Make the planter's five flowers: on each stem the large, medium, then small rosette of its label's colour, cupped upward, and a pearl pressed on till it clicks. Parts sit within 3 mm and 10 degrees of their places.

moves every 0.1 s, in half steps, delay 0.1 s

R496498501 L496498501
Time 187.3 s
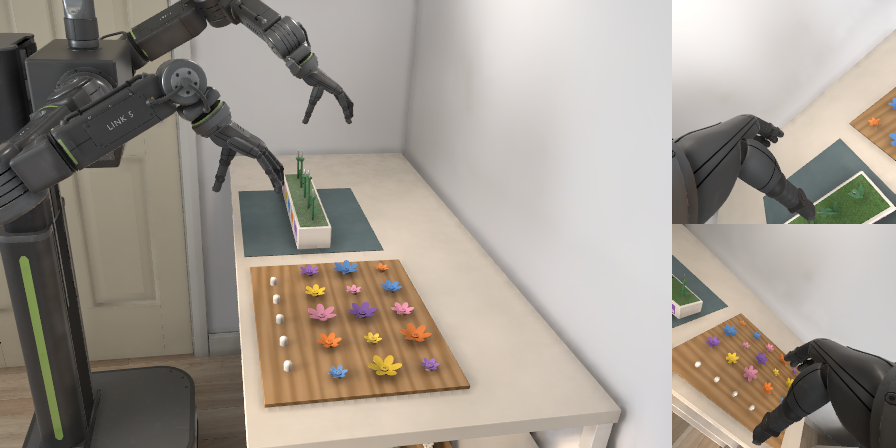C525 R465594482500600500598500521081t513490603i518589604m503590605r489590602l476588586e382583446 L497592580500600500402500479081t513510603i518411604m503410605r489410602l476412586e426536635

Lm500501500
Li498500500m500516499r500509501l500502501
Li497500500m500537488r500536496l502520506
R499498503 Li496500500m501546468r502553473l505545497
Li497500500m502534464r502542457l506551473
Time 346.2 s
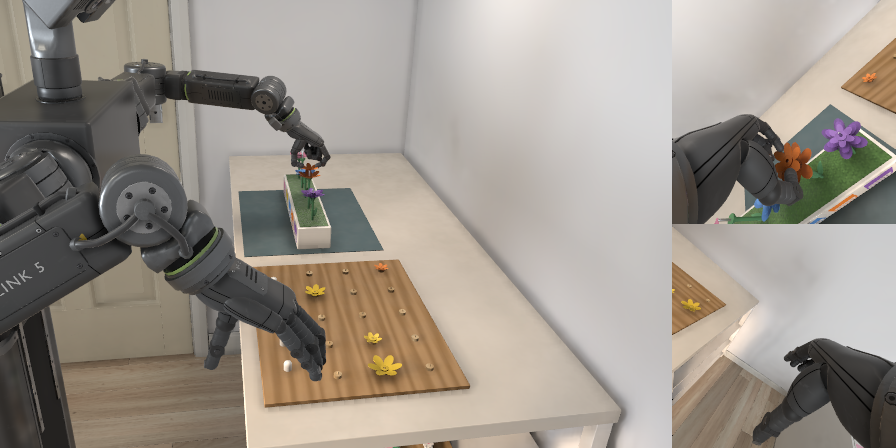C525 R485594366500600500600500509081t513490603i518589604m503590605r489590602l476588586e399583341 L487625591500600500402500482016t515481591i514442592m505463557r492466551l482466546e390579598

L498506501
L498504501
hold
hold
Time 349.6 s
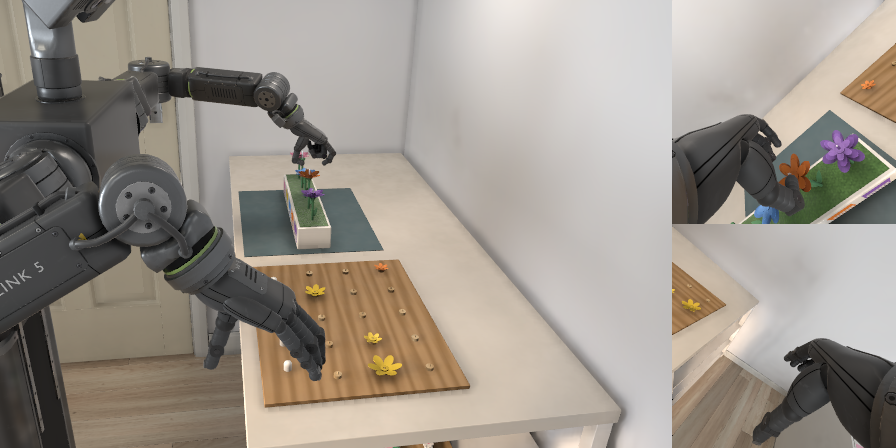C525 R485594366500600500600500509081t513490603i518589604m503590605r489590602l476588586e399583341 L490622587500600500402500482026t513488591i513434592m505464562r492466556l482467550e392578598

L571504411500504500500
L575526405500506500500
L577546402499506498500
L575560403499506498500e614480476
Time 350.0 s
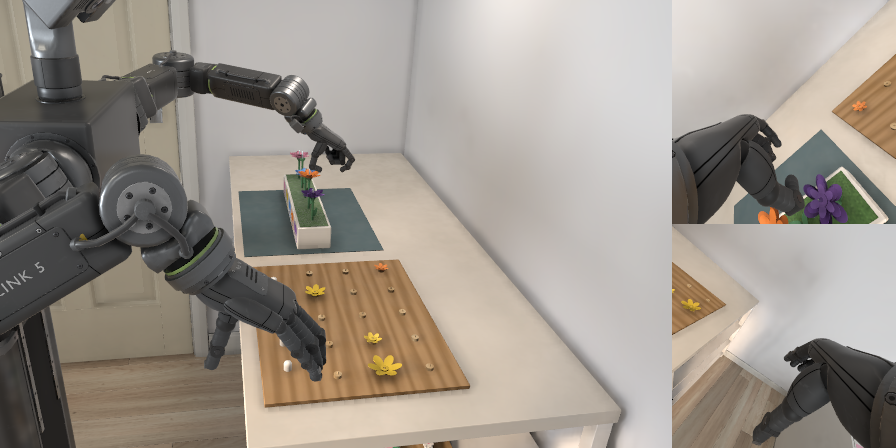C525 R485594366500600500600500509081t513490603i518589604m503590605r489590602l476588586e399583341 L501622573499600501401499484026t513488591i513434592m505464562r492466556l482467550e406574598

L573568404499506498500
L572574406499508498500
L570576409
L569578411499506498500
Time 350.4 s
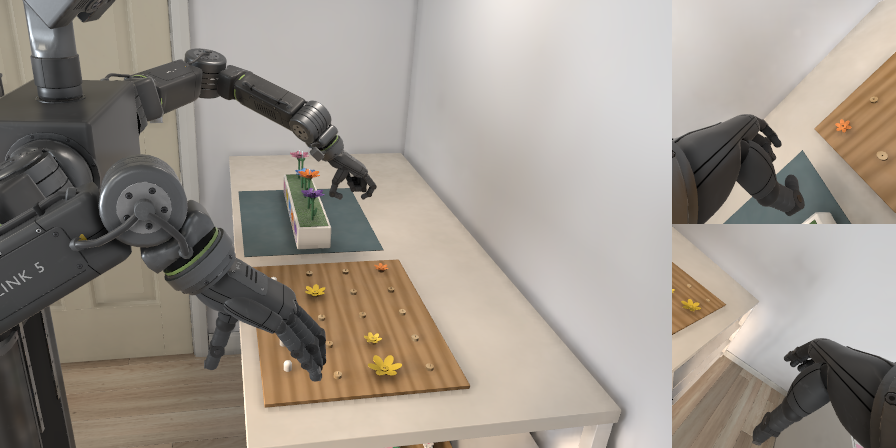C525 R485594366500600500600500509081t513490603i518589604m503590605r489590602l476588586e399583341 L513633558499600501401499487026t513488591i513434592m505464562r492466556l482467550e425571594

L566578414499506498500
L562576420e596526440
L551570432499504498500
L541560446
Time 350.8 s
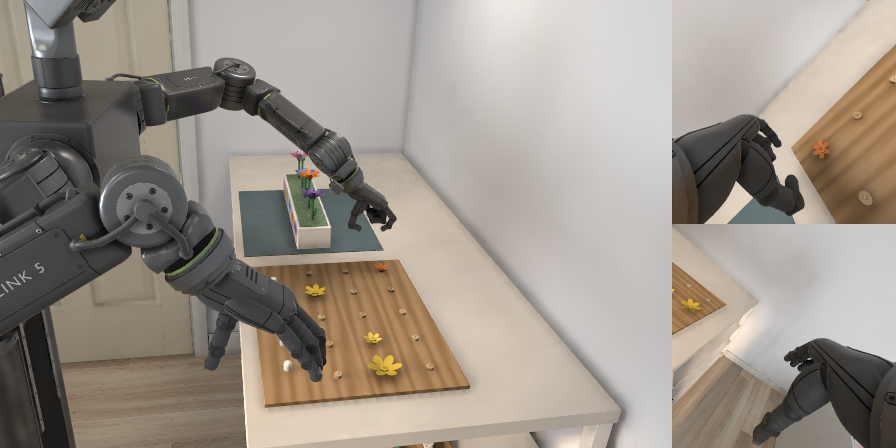C525 R485594366500600500600500509081t513490603i518589604m503590605r489590602l476588586e398583341 L524646544499600500400500490026t513488591i513434592m505464562r492466556l482467550e442575585

L527546461
L517532475
L509518489
L503510497500500500500
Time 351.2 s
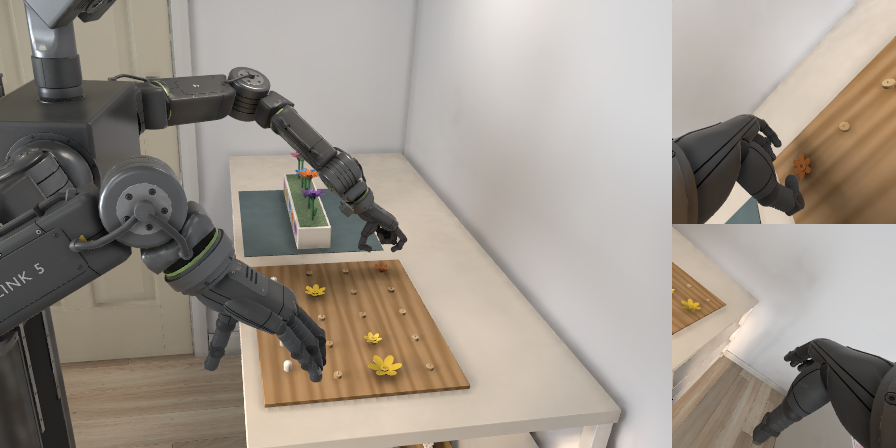C525 R485594366500600500600500509081t513490603i518589604m503590605r489590602l476588586e398583341 L529653537500600500400500491026t513488591i513434592m505464562r492466556l482467550e450579578

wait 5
L499498503
hold
L497498503
L497498503
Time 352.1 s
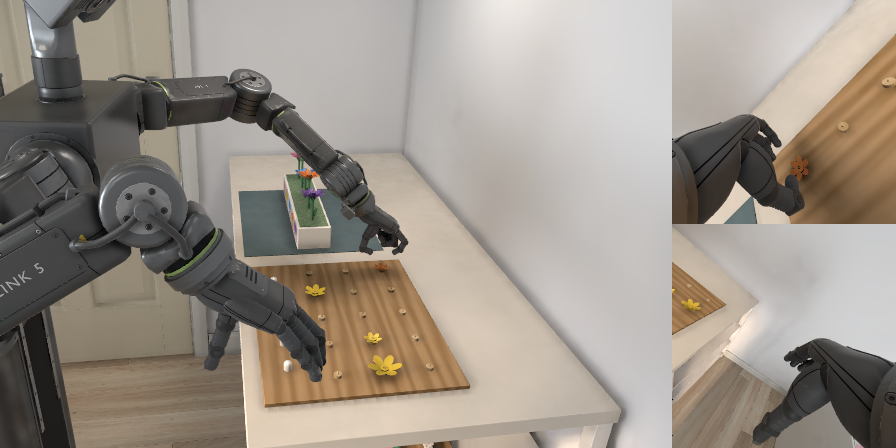C525 R485594366500600500600500509081t513490603i518589604m503590605r489590602l476588586e398583341 L530654537500600500400500491026t513488591i513434592m505464562r492466556l482467550e451579577

hold
hold
hold
L499512503t500496500i500502500
L499526504t500497499i500503499m500500499r500500499l500500499
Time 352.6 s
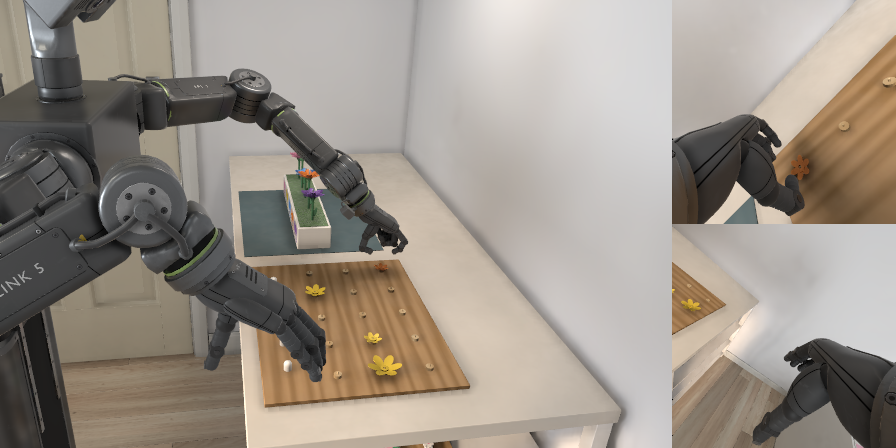C525 R485594366500600500600500509081t513490603i518589604m503590605r489590602l476588586e398583341 L529654537500600500400500491026t513488591i513434592m505464562r492466556l482467550e451579578

L499540504t500498500i500502500m500500501l500500501
L499544503t500501500i500501500m500500501l500500501
L498538501t500498500i500503499m500500498r500500499l500500499
L498530501t501498500i500502500m500500499r500500501l500500499
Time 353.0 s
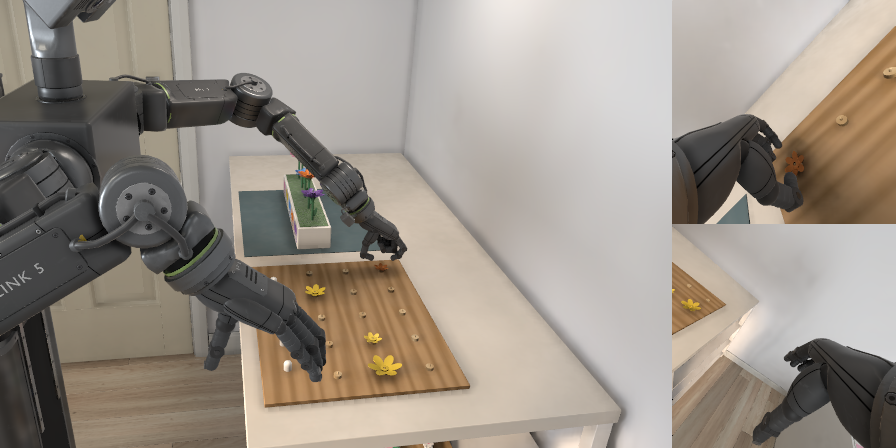C525 R485594366500600500600500509081t513490603i518589604m503590605r489590602l476588586e398583341 L530659538500600500400500491022t513485590i513436591m505464563r492466555l482467550e451582577

Lt500499500i500503500r499500500
L498508501i500500501m500500501r500500501l500500501
hold
Lt501500500i500499500
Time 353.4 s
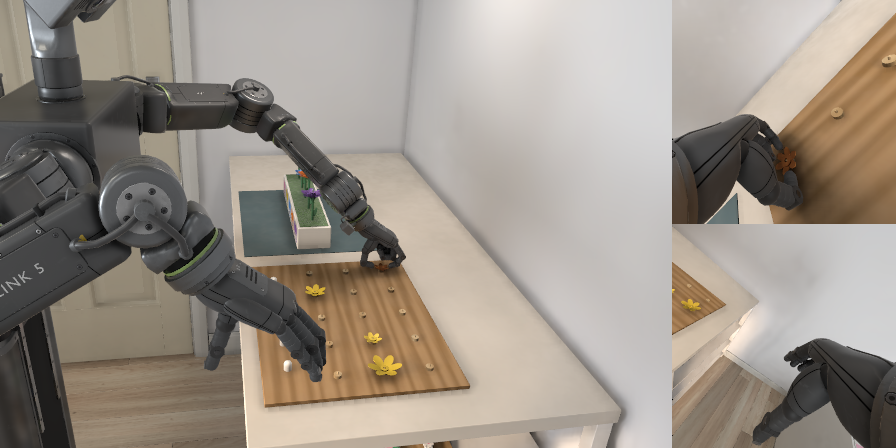C525 R485594366500600500600500509081t513490603i518589604m503590605r489590602l476588586e398583341 L530663538500600500400500491019t513484590i514439591m505464562r492466555l482467550e452584576

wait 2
Lt500495500i500505500
Lt500495500
Li500505500
Lt500498500i500505500
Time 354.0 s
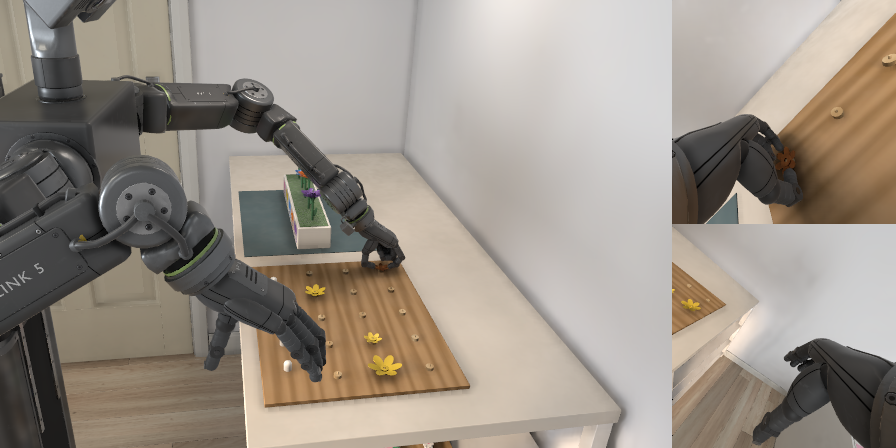C525 R485594366500600500600500509081t513490603i518589604m503590605r489590602l476588586e398583341 L530663538500600500400500491015t514480590i514442592m505464562r492466556l482467550e452585576

Lt500498500
Lt500498500i500501500
Lt500500499i500502499r500500499l500500499
Lt500499499i500503498m500500498r500500497l501500498
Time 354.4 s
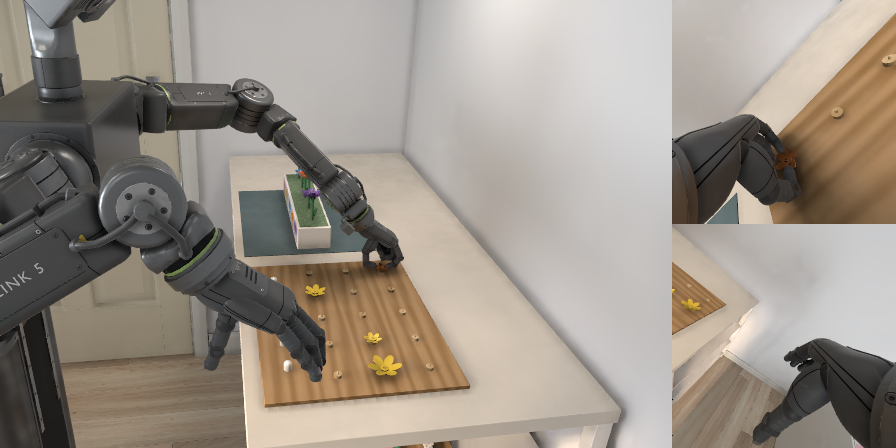C525 R485594366500600500600500509081t513490603i518589604m503590605r489590602l476588586e398583341 L530663538500600500400500491011t514478591i514445592m505464562r492466556l482467550e452584576

L499498503m500500497
L498494501t501497499i501504499r500500497l501500498
L498490501m500500497l500500498
L498486501r499500498l500500498
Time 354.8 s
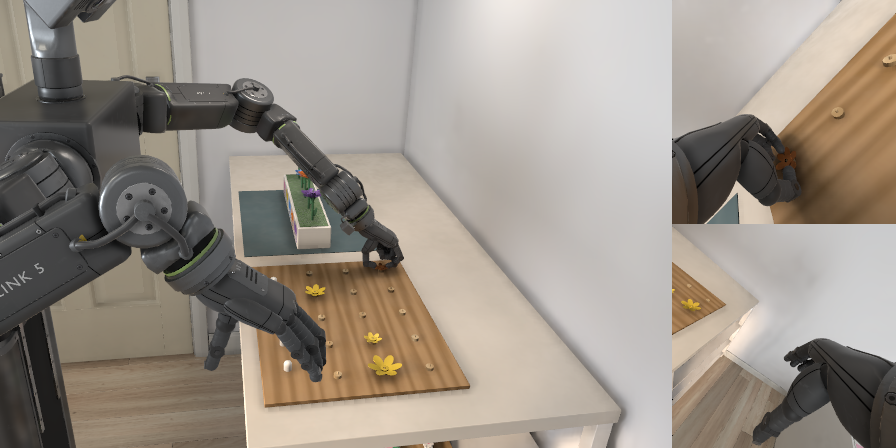C525 R485594366500600500600500509081t513490603i518589604m503590605r489590602l476588586e398583341 L530663538500600500400500491010t514478590i515446591m505464559r492466552l483467548e452584576

L495478504i501505498m500500498e497484505
L492464509e491478511
L483446518m500499498r500499499l500499499e482466521
L473428532
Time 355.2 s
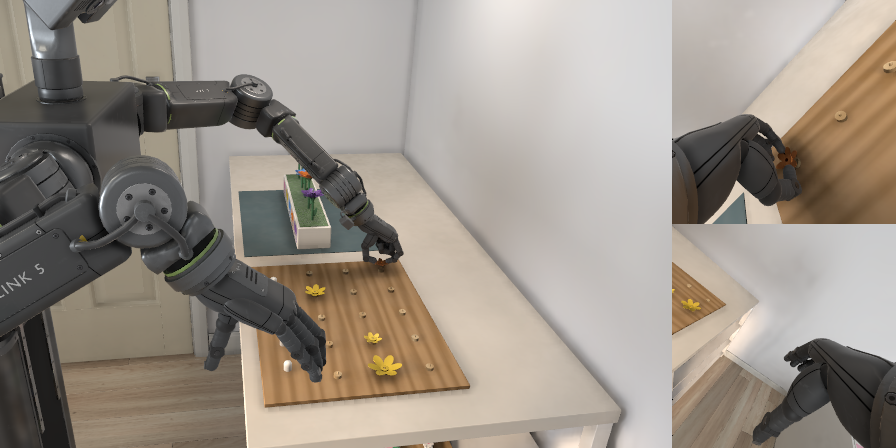C525 R485594366500600500600500509081t513490603i518589604m503590605r489590602l476588586e399584341 L529659538500600500400500491010t515477590i515446592m505463557r491466551l482467546e451582577

L459416548500498500500
L446412565500496500500
L437410576
L431412583498496501500
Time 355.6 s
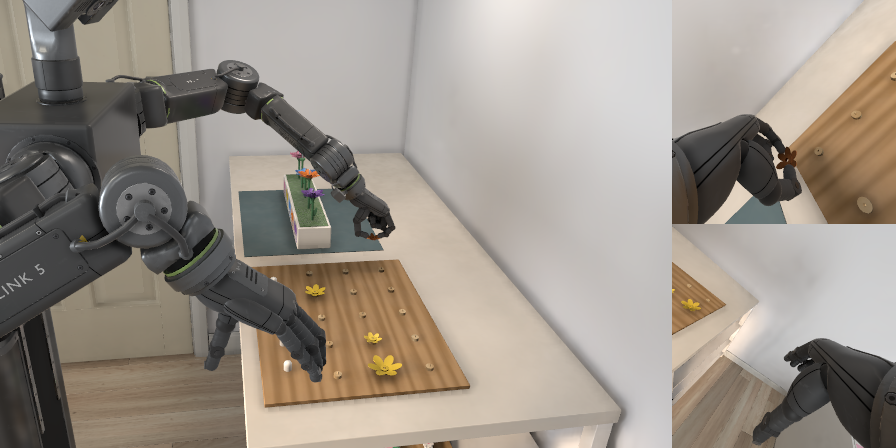C525 R485594366500600500600500509081t513490603i518589604m503590605r489590602l476588586e399584341 L523646546500600500401500490011t515477590i515446592m505463555r492465550l482466545e444576584

L428414586498496501500
L424416589499494503500e393480545
L423418591501494502500
L421422592501494502500
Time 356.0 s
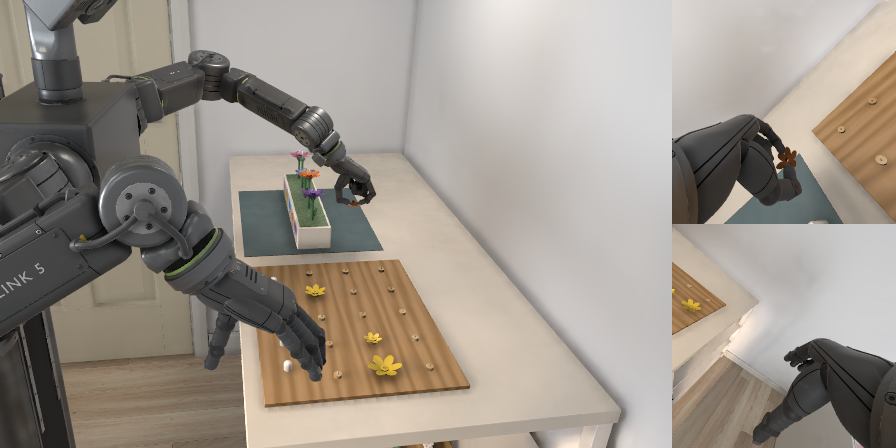C525 R485594366500600500600500509081t513490603i518589604m503590605r489590602l476588586e399584341 L512632560500600500401500487011t515477590i515446592m505463555r492465550l482466545e427572593

L419428593
L418436595500496500500
L421446596500496500500
L422460594500496500500
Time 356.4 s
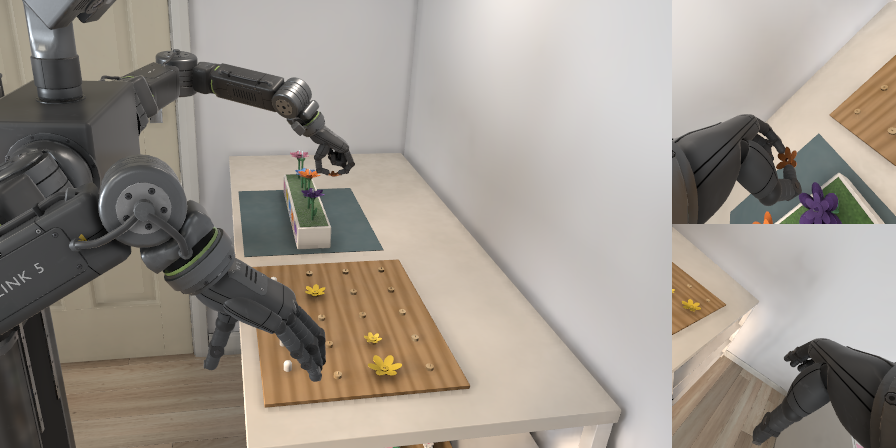C525 R485594366500600500600500509081t513490603i518589604m503590605r489590602l476588586e399583341 L500621575500600500401500485011t515477590i515446592m505463555r492465550l482466545e408573598

L430474585
L441486570501498502500
L457496553
L471502533
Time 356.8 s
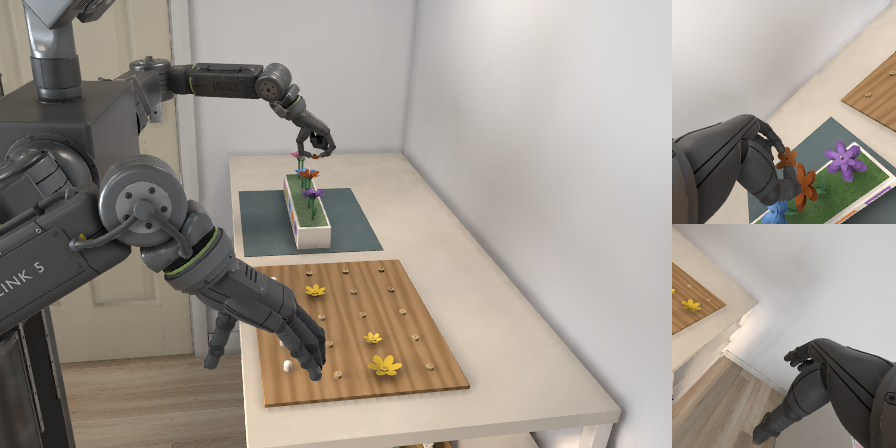C525 R485594366500600500600500509081t513490603i518589604m503590605r489590602l476588586e399583341 L489617588500600500401500483011t515477590i515446592m505463555r492465550l482466545e394578598

L483504518
hold
hold
hold
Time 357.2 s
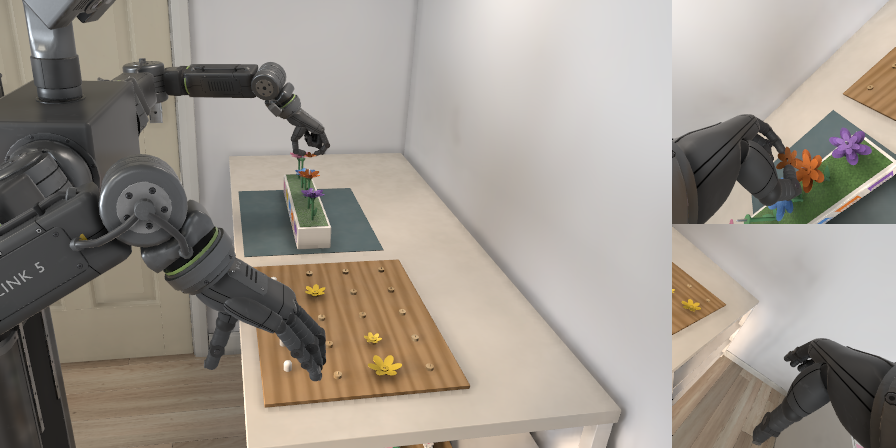C525 R485594366500600500600500509081t513490603i518589604m503590605r489590602l476588586e399583341 L487618591500600500401500483011t515477590i515446592m505463555r492465550l482466545e390579598

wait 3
L497500499
hold
hold
L497498499
hold
hold
L497510499500498500500
L497520499
L497532499
L498536501500498500500
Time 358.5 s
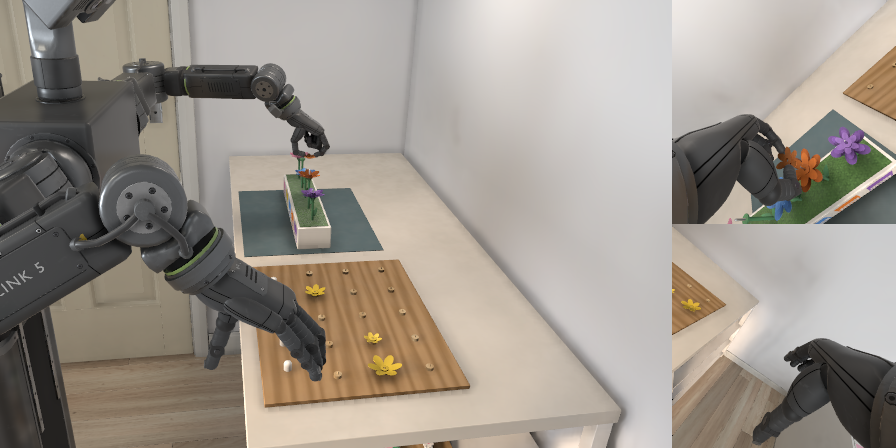C525 R485594366500600500600500509081t513490603i518589604m503590605r489590602l476588586e399583341 L487619591500600500402500482011t515477590i515446592m505463555r492465550l482466545e390579598

L498532501
L498524501
L498516501
L497512499
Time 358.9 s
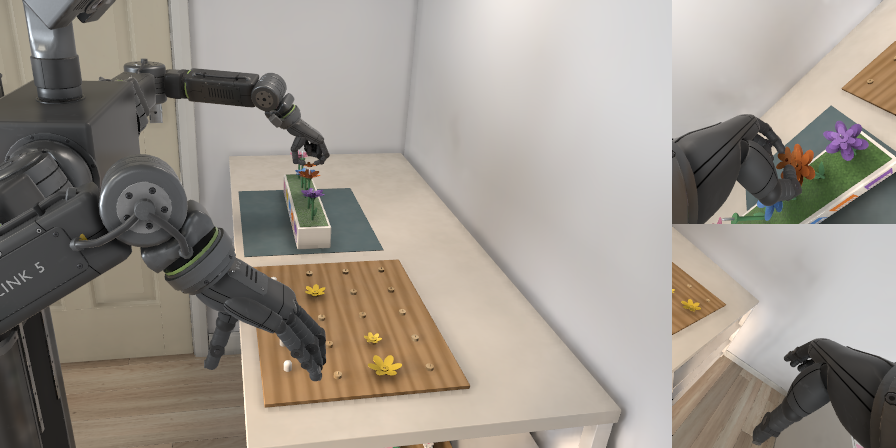C525 R485594366500600500600500509081t513490603i518589604m503590605r489590602l476588586e399583341 L487624591499600500402499482011t515477590i515446592m505463555r492465550l482466545e390579598

L497508499
L497506499
L498506501
L498506501
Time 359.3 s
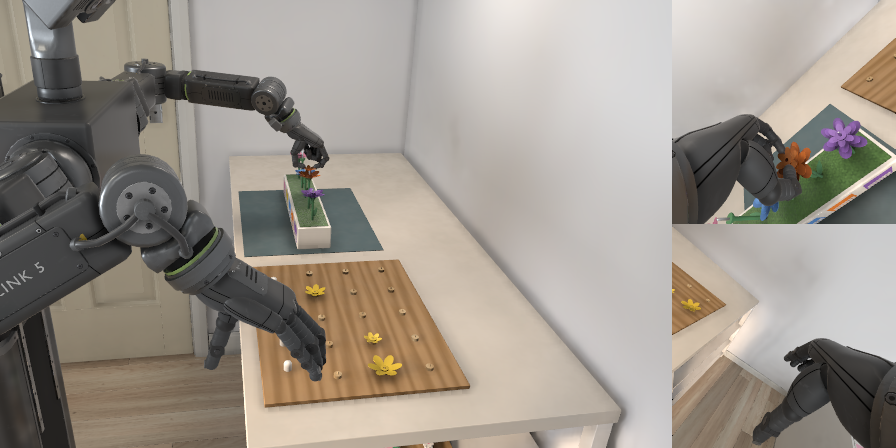C525 R485594366500600500600500509081t513490603i518589604m503590605r489590602l476588586e399583341 L487626591499600500402499482011t515477590i515446592m505463555r492465550l482466545e390579598

hold
hold
hold
L497504499
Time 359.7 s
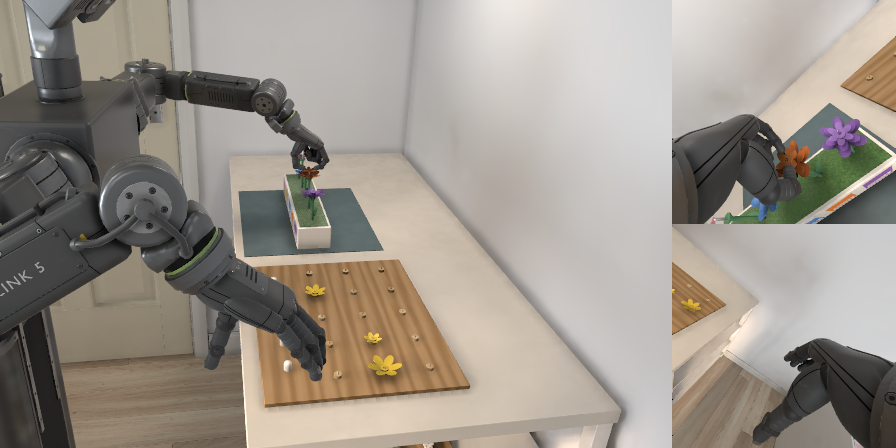C525 R485594366500600500600500509081t513490603i518589604m503590605r489590602l476588586e399583341 L487627591499600500402499481011t515477590i515446592m505463555r492465550l482466545e390579598

L497508499
L497508499
hold
hold
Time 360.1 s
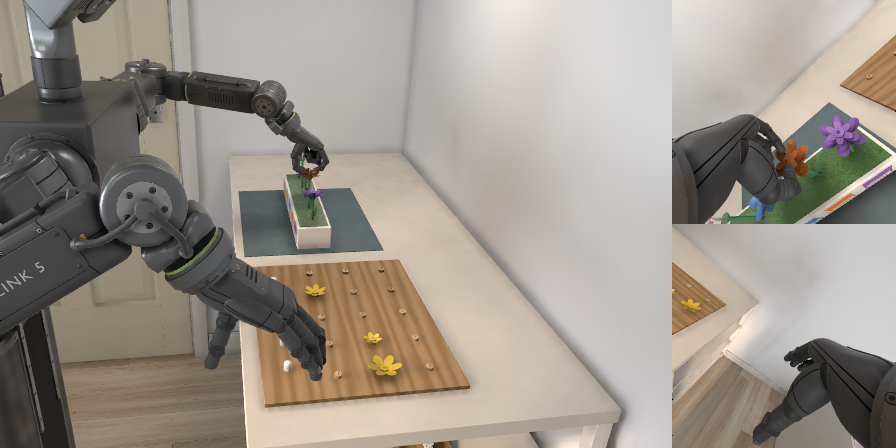C525 R485594366500600500600500509081t513490603i518589604m503590605r489590602l476588586e399583341 L487628591499600500402499481011t515477590i515446592m505463555r492465550l482466545e390579598

hold
Li500505498r500499499
Lt499501500i500501499m500501502r500500501l500500501
Lt498508502i499492500m500501504r500500502l500500502
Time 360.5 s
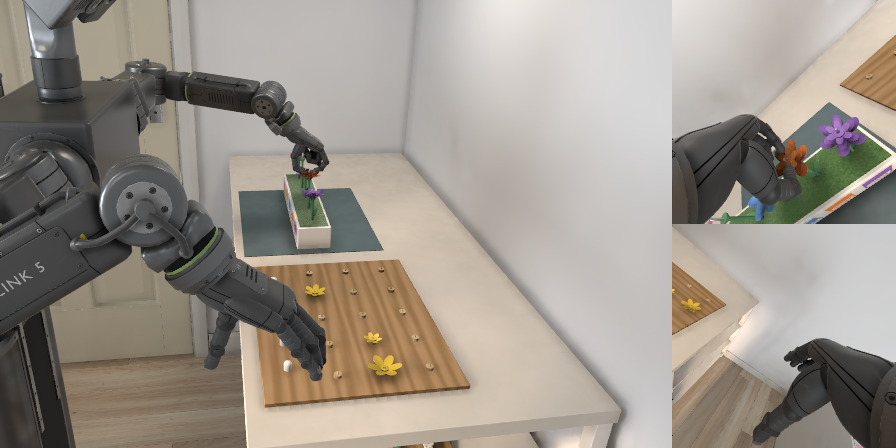C525 R485594366500600500600500509081t513490603i518589604m503590605r489590602l476588586e399583341 L487628591499600500402499481011t515477590i515446592m505463555r492465550l482466545e390579598

L498498501t497512502i498487500m500500505r500500503l500500503
Lt497511501i498487500m500500505r500499503
Lt499506499r500500502
Ll500500501
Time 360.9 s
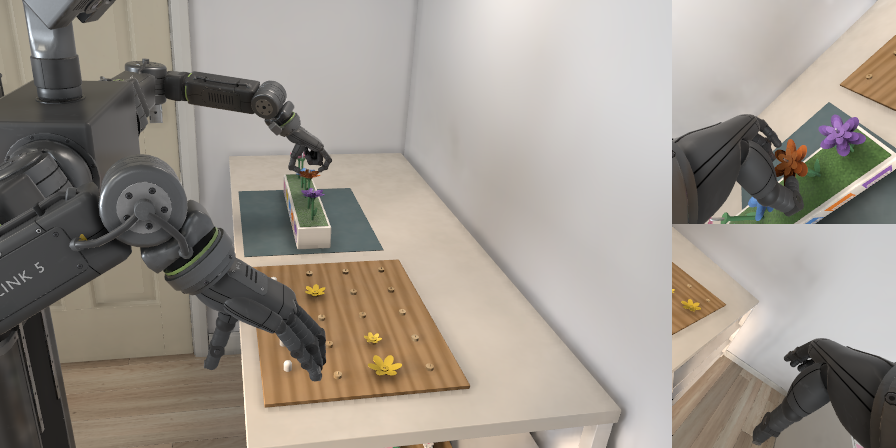C525 R485594366500600500600500509081t513490603i518589604m503590605r489590602l476588586e399583341 L487628591499600500402499481028t512489592i513433592m505463561r492465553l482466548e390579598

Lt501500499r500501501
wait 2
Lr500501501
L497498499
L497496499l501501501
L497492499
L499486498
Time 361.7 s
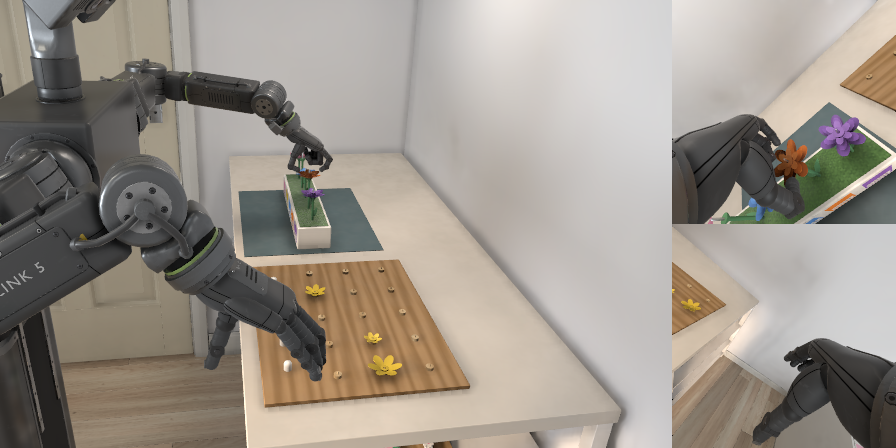C525 R485594366500600500600500509081t513490603i518589604m503590605r489590602l476588586e399583341 L487628591499600500402499481030t513490591i513431592m505463562r492467555l482467550e390579598

L501472489
L504460475
L512456449500502500500
L521460423500504500500
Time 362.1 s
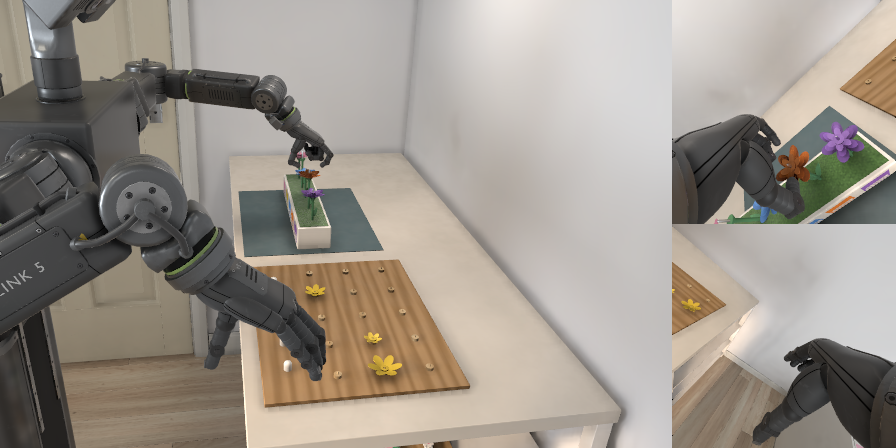C525 R485594366500600500600500509081t513490603i518589604m503590605r489590602l476588586e399583341 L487624589499600500402499482030t513490591i513431592m505463562r492467555l482467550e390579598

L528474396500508500500
L532492377500512500500
L536510363499516498500
Re502500499 L537522359499518498500e597468493
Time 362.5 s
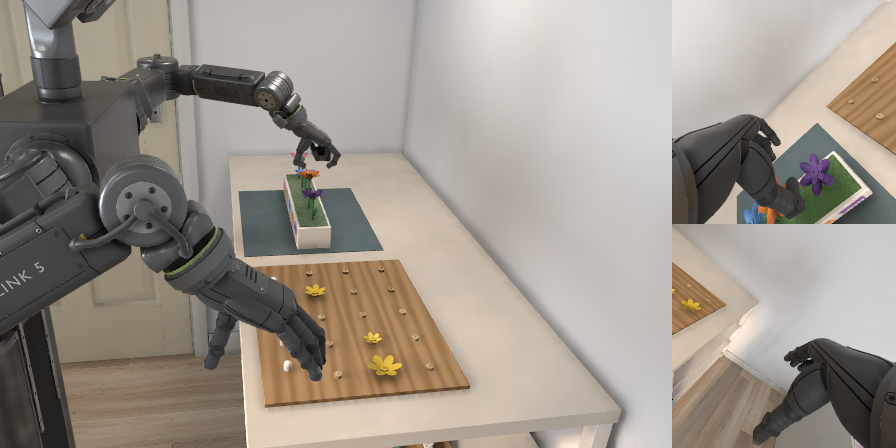C525 R485594366500600500600500509081t513490603i518589604m503590605r489590602l476588586e399583341 L492620573499600501401499486030t513490591i513431592m505463562r492467555l482467550e398576599

L538530356499520498500
L539532358500522500500
L536534357498524501500
L536536357498524501500
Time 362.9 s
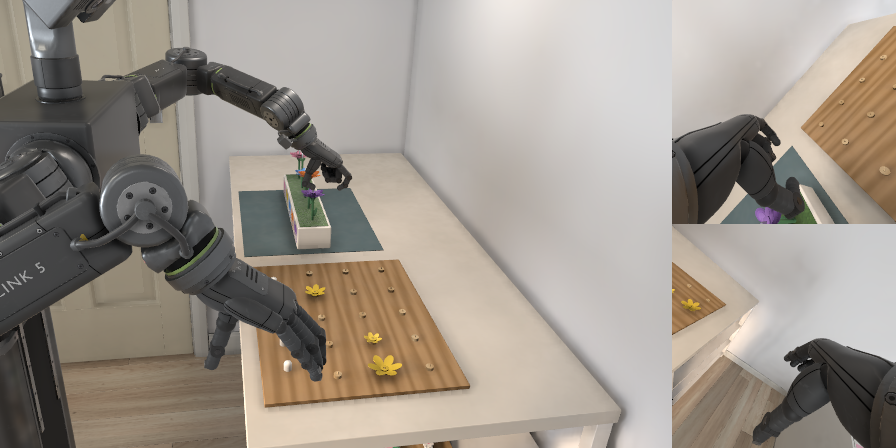C525 R485594366500600500600500509081t513490603i518589604m503590605r489590602l476588586e399583341 L498625550500600501400500497030t513490591i513431592m505463562r492467555l482467550e414571597

L538536356497524499500e626484449
L538536356497524499500
L538536356499524498500
L538536356499524498500
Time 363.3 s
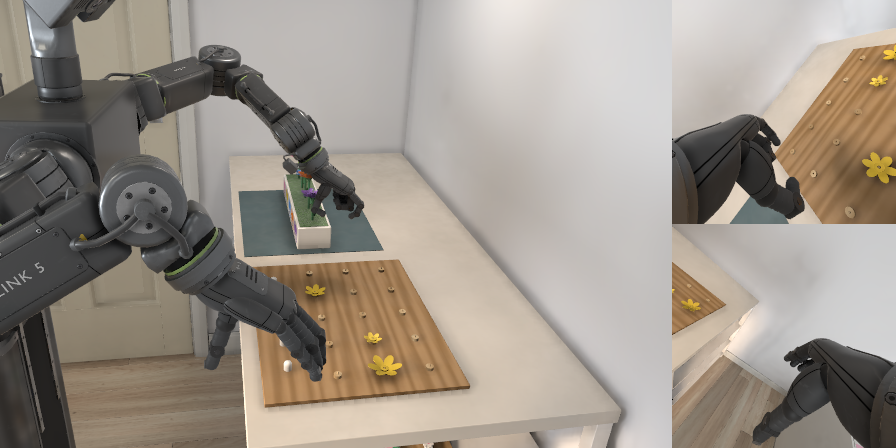C525 R485594366500600500600500509081t513490603i518589604m503590605r489590602l476588586e399583341 L504631527499600500401499510030t513490591i513431592m505463562r492467555l482467550e434568589

L538536356500524500500e613510411
L539536358498524501500e603514406
Re500500500 L539536358497524499500e594516398
L539536358497524499500e588524392
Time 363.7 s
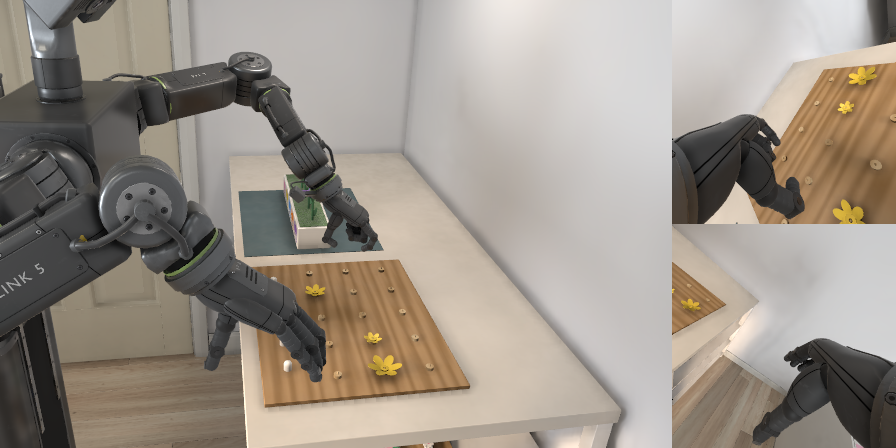C525 R485594366500600500600500509081t513490603i518589604m503590605r489590602l476588586e399584341 L511637504499600501403499523030t513490591i513431592m505463562r492467555l482467550e453570575

L539534358499522498500e581526384
L539536358499522498500e572530381
L539536358499520498500e562532378
L537534361497520499500e552534373
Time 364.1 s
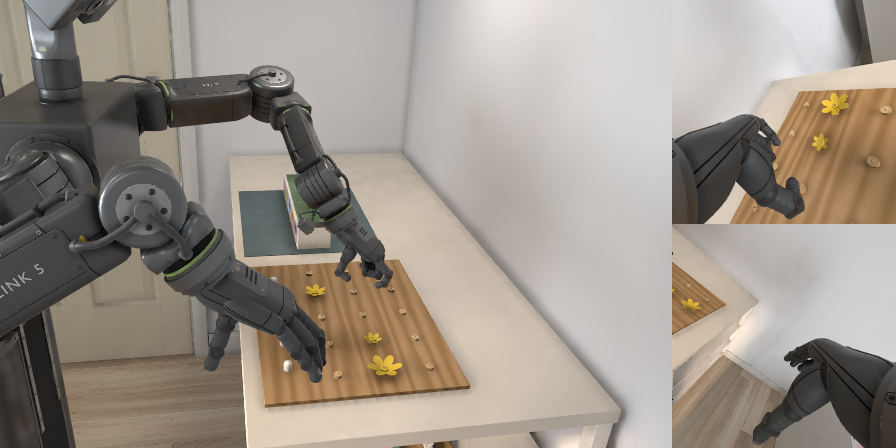C525 R485594366500600500600500509081t513490603i518589604m503590605r489590602l476588586e399584341 L517643481499600501406499535030t513490591i513431592m505463562r492467555l482467550e466573558

L535536368497516499500
L533536379499512498500
L529536399
L522532423499504498500
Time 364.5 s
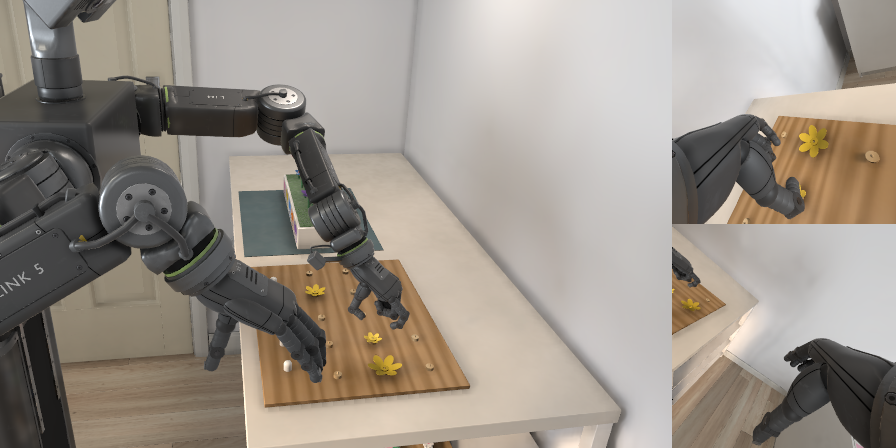C525 R485594366500600500600500509081t513490603i518589604m503590605r489590602l476588586e398583341 L522649459499600501410498543030t513490591i513431592m505463562r492467555l482467550e473579538

L516526448
L509518471
L504510488
hold
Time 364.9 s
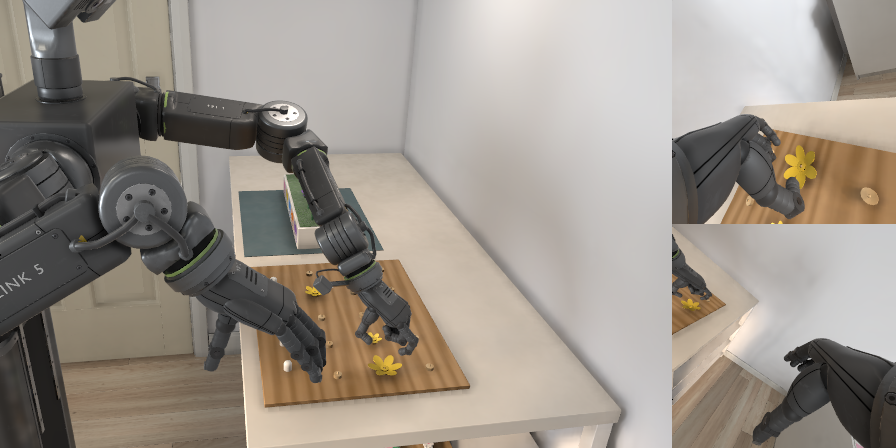C525 R485594366500600500600500509081t513490603i518589604m503590605r489590602l476588586e398583341 L525653450499600501410499544030t513490591i513431592m505463562r492467555l482467550e475584526

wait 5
L499498504
hold
hold
hold
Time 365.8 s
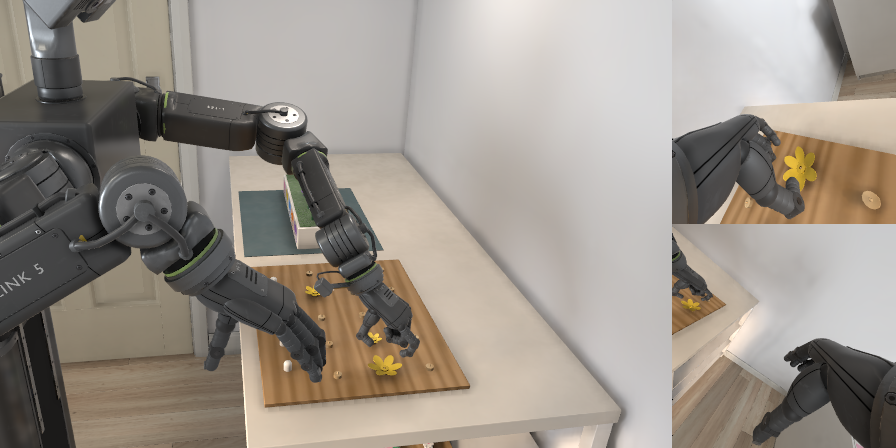C525 R485594366500600500600500509081t513490603i518589604m503590605r489590602l476588586e398583341 L525653450499600500410499544030t513490591i513431592m505463562r492467555l482467550e475584526

L499512503
L499526503e498512494
L499538503e498520488
L499542503e497522486
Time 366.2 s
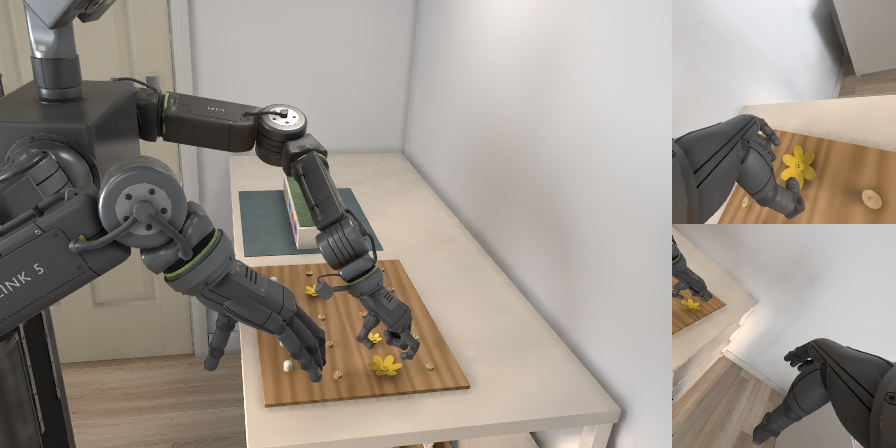C525 R485594366500600500600500509081t513490603i518589604m503590605r489590602l476588586e398583341 L526656450499600500410499544030t513490591i513431592m505463562r492467555l482467550e474585526

L499538503
L499528503
L496518501
hold
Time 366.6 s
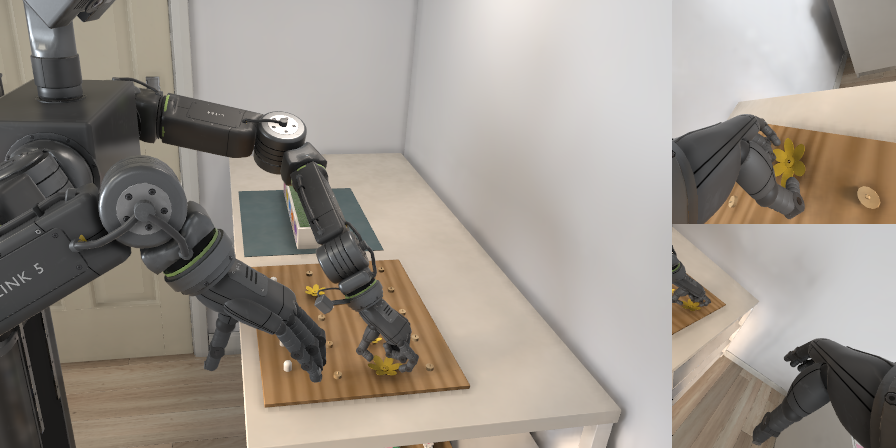C525 R485594366500600500600500509081t513490603i518589604m503590605r489590602l476588586e398583341 L526662450499600500410499544030t513490591i513431592m505463562r492467555l482467550e474588524

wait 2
L499498503
hold
Lt501494500i501505500
L498496501
Li501505500
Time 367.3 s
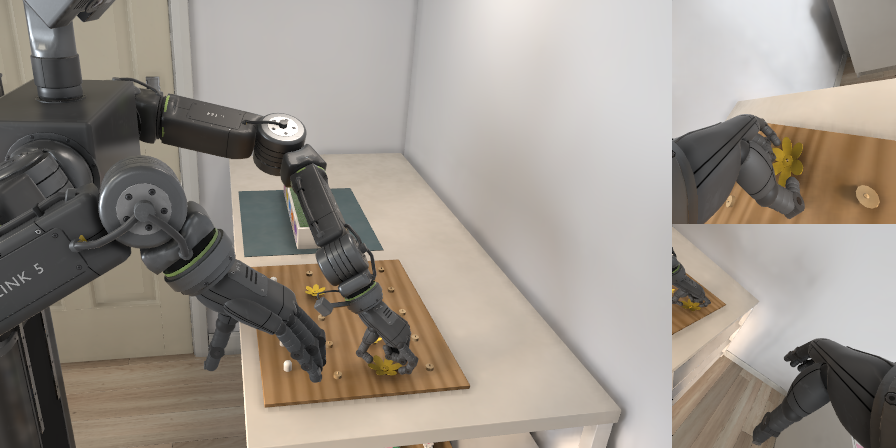C525 R485594366500600500600500509081t513490603i518589604m503590605r489590602l476588586e398583341 L526662450499600500410499544028t513489591i513432592m505463562r492467555l482467550e474589524

Lt500500499i500505500
Lt500502500i500501500
Lt500499499i500503499m500500499r500499499l500500499
Lt500497500i501503499m500500497r500500498l500500498
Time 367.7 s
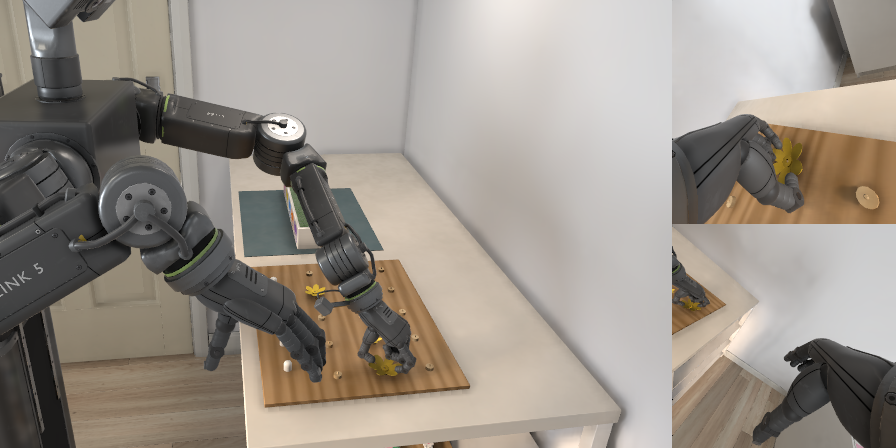C525 R485594366500600500600500509081t513490603i518589604m503590605r489590602l476588586e398583341 L526662450499600500410499544023t513486591i514438592m505463562r492467555l482467550e474589524

L497494503t500496499i501504499r500500497
L497490503m500500497l500500498
L497486503m500500497r500500498l500500498
L496478508t500496499i500504499r500500498
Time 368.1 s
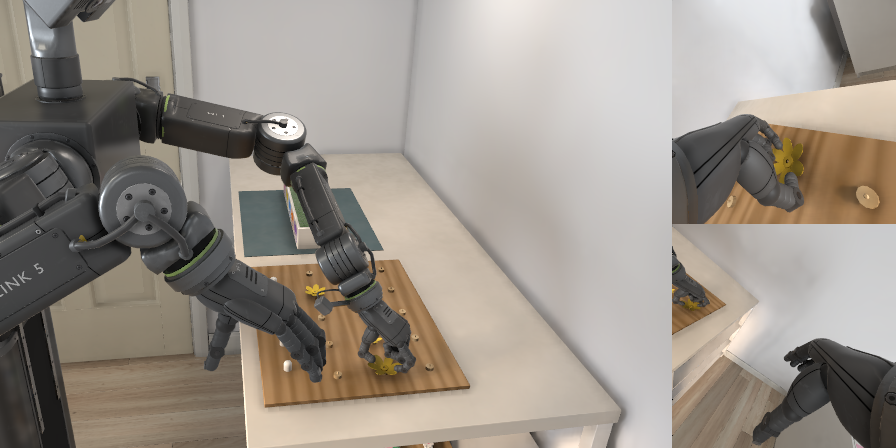C525 R485594366500600500600500509081t513490603i518589604m503590605r489590602l476588586e398583341 L526662450499600500410499544021t513485590i514438591m505463559r492466553l482467548e474589524

L494466519m500500498l500499498
L488452540
L481444563500498500500
L475440589500496500500i501505499r500499499e490450590
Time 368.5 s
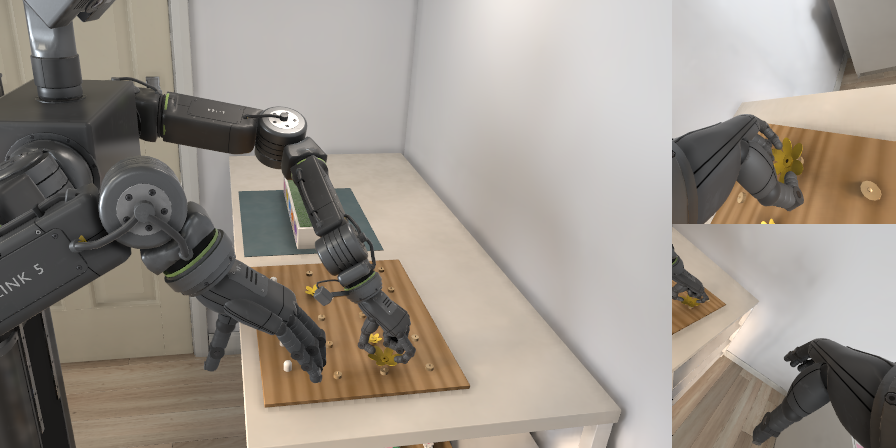C525 R485594366500600500600500509081t513490603i518589604m503590605r489590602l476588586e398583341 L525657453500600500410499544021t514484591i514438592m505463556r492467551l482466546e474586527

L468444612500494500500e479450613
Re502502499 L465448628500490500500e469452620
L461454640500488500500e455458623
L460456642501486502500
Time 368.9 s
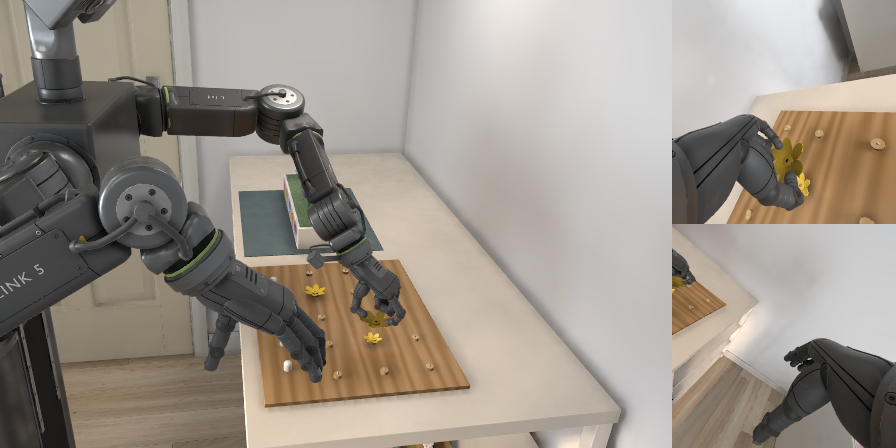C525 R485595366500600500600500509081t513490603i518589604m503590605r489590602l476588586e399584341 L521649468500600500409500542021t514484591i514438592m505463556r492466550l482466545e472579544

L460460644501484502500
L458460645501482502500
L460460644501482502500e419472610
L460460644501482502500e412472602
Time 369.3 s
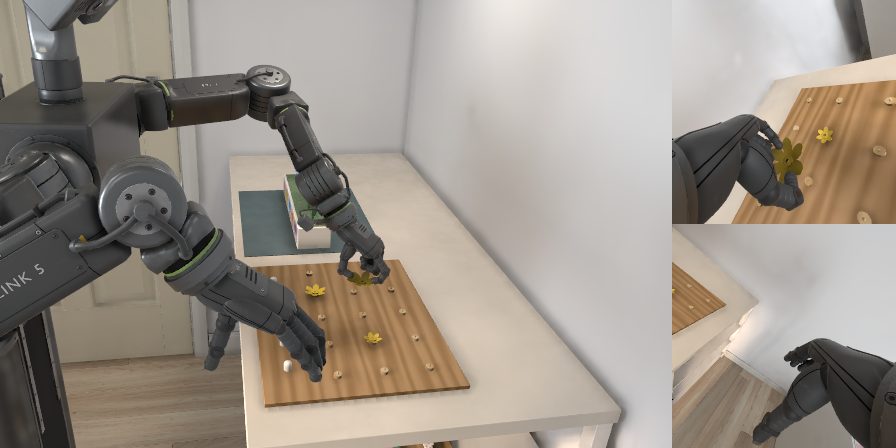C525 R485594366500600500600500509081t513490603i518589604m503590605r489590602l476588586e399584341 L516642491500600500406500534021t514484591i514438592m505463556r492466550l482466545e462573564

L460460644501482502500e404474596
L460460644500480500500e392480593
L458460645500480500500e388486582
L458460645501482502500
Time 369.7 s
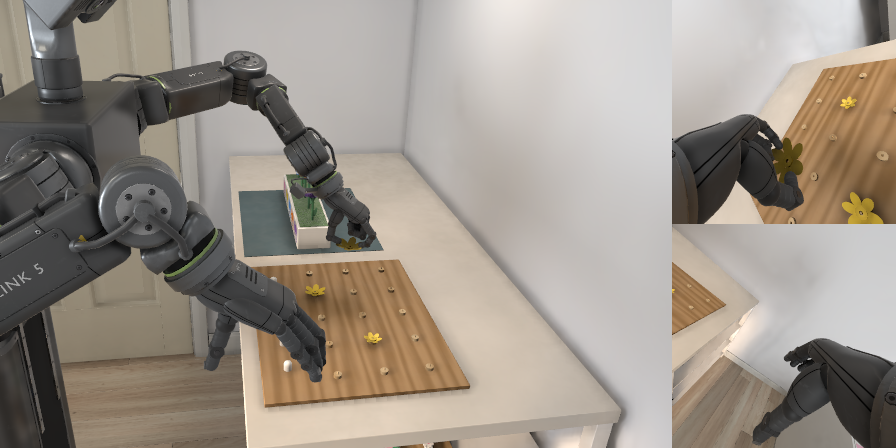C525 R485594366500600500600500509081t513490603i518589604m503590605r489590602l476588586e398583341 L510635513500600500403500524021t514484591i514438592m505463556r492466550l482466545e447569580

L458460645501482502500
L460460644501482502500
L460462644501482502500
L460460644501482502500
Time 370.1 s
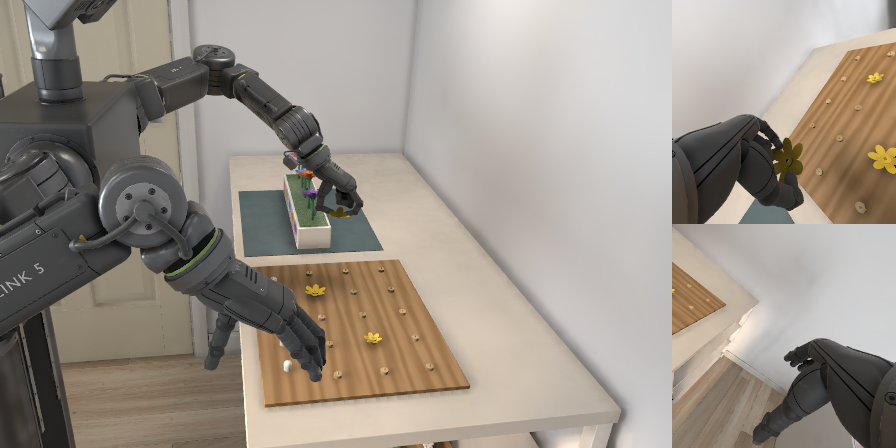C525 R485594366500600500600500509081t513490603i518589604m503590605r489590602l476588586e399584341 L504629536500600500401500514021t514484591i514438592m505463556r492466550l482466545e428569592

L460462642500482500500
L460462642500480500500
L460464644502480499500
L460468644503480501500
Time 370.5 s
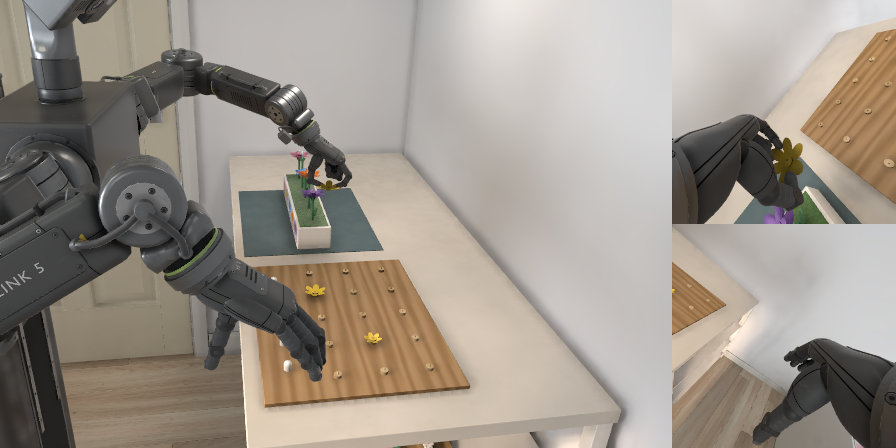C525 R485594366500600500600500509081t513490603i518589604m503590605r489590602l476588586e399583341 L498623559500600499400500504021t514484591i514438592m505463556r492466550l482466545e409573598

L459472647503482501500
L458476645501482502500
L458480645500482500500
L458482645500484500500
